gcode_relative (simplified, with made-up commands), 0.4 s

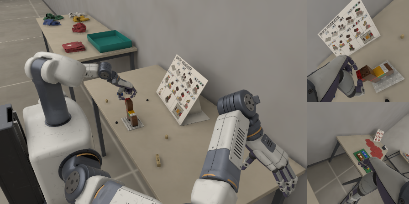R 498 -438 328, 0 0 -100, 42 -91 0, 96, tips 15 -12 123, 21 106 124, 4 106 125, -13 107 122, -28 104 102. L 453 433 131, 0 -2 -100, -100 5 0, 20, tips 17 -22 107, 17 -69 108, 7 -45 63, -10 -43 56, -22 -42 51. Base. Camera 25 -700 853, 39 75 -53, 88 -48 -2

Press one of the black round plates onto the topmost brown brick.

T2 G91 G1 X22.3 Y14.9 Z18.5 A0.0 B0.0 C-1.0 S23.6
T2 M100 (thumb) -0.5 0.0 -1.0
T2 M100 (index) -0.4 -1.7 -0.5
T2 M100 (middle) 0.0 1.6 7.7
T2 M100 (ring) 0.1 1.9 5.1
T2 M100 (little) 0.6 2.2 5.1
